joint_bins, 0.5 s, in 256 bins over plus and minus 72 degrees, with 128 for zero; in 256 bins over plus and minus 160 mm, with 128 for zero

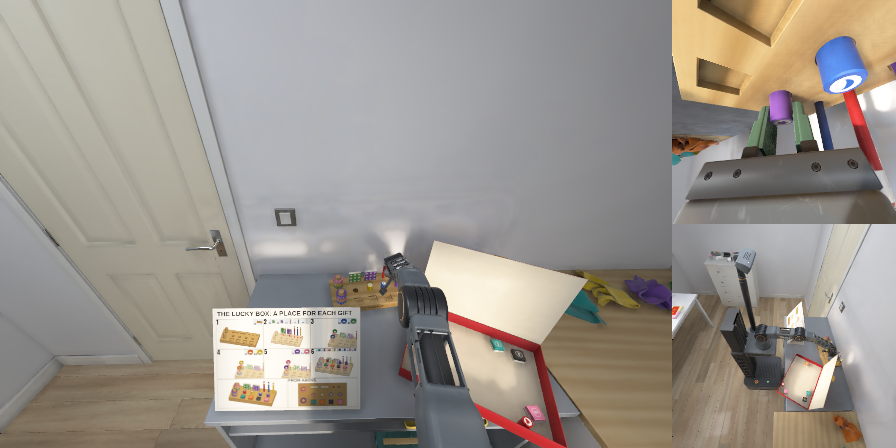R joints 5 76 45 -26 35 -132, 753 -110 60, 41 -29 -87, 58 82 0, 23. Torso joints 578. Base. Camera 30 167 808, 85 1 -53, 1 -100 0

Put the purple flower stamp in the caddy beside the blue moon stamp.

128 129 127 128 128 128 103 128 128 128 128
